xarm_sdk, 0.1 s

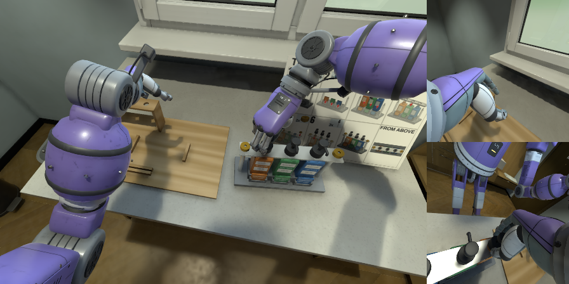R 442 -117 165, -1 0 -100, -68 73 1, 24, tips 13 28 124, 23 68 126, 6 67 126, -10 43 56. L 539 158 242, 44 -44 -78, -71 -71 0, 26, tips 15 -19 124, 15 -76 126, 6 -44 74, -10 -41 66. Base. Head 3 54. Camera 147 4 574, 58 3 -81, 5 -100 0
right.set_servo_cartesian([442.1, -117.4, 165.1, 179.5, -0.2, -137.0])
right.set_gripper_position(216)
right.move_thumb(13.3, 27.7, 124.2)
right.move_index(23.5, 67.6, 125.5)
right.move_middle(6.0, 66.5, 125.6)
right.move_ring(-9.9, 43.1, 55.6)
left.set_servo_cartesian([538.9, 157.6, 241.8, -179.9, -39.0, -45.1])
left.set_gripper_position(230)
left.move_thumb(14.9, -18.6, 124.3)
left.move_index(14.9, -75.5, 125.9)
left.move_middle(6.2, -43.7, 73.8)
left.move_ring(-9.8, -40.5, 66.1)
base.move(0.0, 0.0, 0.0)
head.move(2.9, 54.3)

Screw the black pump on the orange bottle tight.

right.set_servo_cartesian([441.2, -117.8, 165.2, 179.8, -0.4, -158.0])
right.set_gripper_position(83)
right.move_thumb(15.7, 42.6, 120.4)
right.move_index(22.4, 60.3, 123.7)
right.move_middle(6.0, 60.0, 123.6)
right.move_ring(-9.9, 43.2, 55.6)
left.set_servo_cartesian([538.5, 157.1, 242.1, -179.9, -39.0, -45.2])
left.set_gripper_position(231)
left.move_thumb(15.1, -18.7, 124.3)
left.move_index(14.9, -75.2, 125.9)
left.move_middle(6.1, -43.8, 74.1)
left.move_ring(-9.8, -40.4, 65.4)
base.move(0.0, -0.1, 0.0)
head.move(2.8, 54.2)
